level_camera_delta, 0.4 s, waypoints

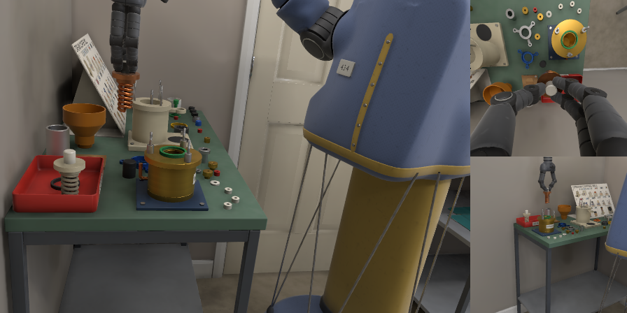R -217 122 878, 0 100 1, 13 1 -99, 8, tips 0 -15 176, 15 16 178, -15 14 178. Camera 400, 4 33 94, 99 -13 0

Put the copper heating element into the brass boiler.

R591505464499505499492t500518492i500486494m500485494
